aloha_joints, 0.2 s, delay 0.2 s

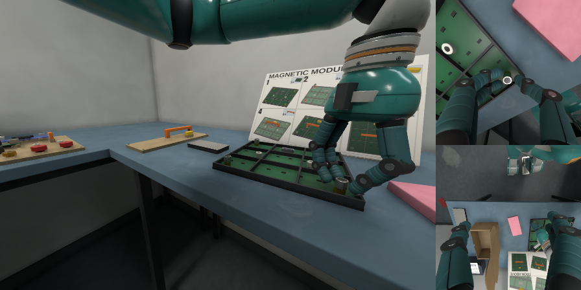R joints 144 77 -63 129 137 -101 2, 290 -150 1085, 0 0 -100, 0 100 0, 126, tips 0 -75 146, 12 74 147, -12 74 147. L joints 117 41 -80 105 -87 84 -45, 441 -4 833, 0 0 -100, -70 -71 0, 19, tips 0 19 146, 12 -18 147, -12 -17 146. Torso joints 370. Base. Head 33 16. Camera 172 50 940, 81 52 -27, 54 -84 0
[2.042, 0.721, -1.395, 1.841, -1.521, 1.474, -0.785, 0.15, 0.000, 0.019, 0.146, 0.012, -0.018, 0.147, -0.012, -0.017, 0.146, 2.518, 1.339, -1.092, 2.246, 2.389, -1.770, 0.042, 1.00, 0.000, -0.075, 0.146, 0.012, 0.074, 0.147, -0.012, 0.074, 0.147, 0.370, 0.000, 0.000, 0.000, 0.569, 0.273]

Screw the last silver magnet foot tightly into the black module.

[2.056, 0.724, -1.417, 1.834, -1.510, 1.455, 0.137, 0.16, 0.000, 0.018, 0.146, 0.012, -0.018, 0.147, -0.012, -0.018, 0.146, 2.516, 1.340, -1.092, 2.247, 2.387, -1.768, 0.041, 1.00, 0.000, -0.075, 0.146, 0.012, 0.074, 0.147, -0.012, 0.074, 0.147, 0.371, 0.000, 0.000, 0.000, 0.566, 0.272]
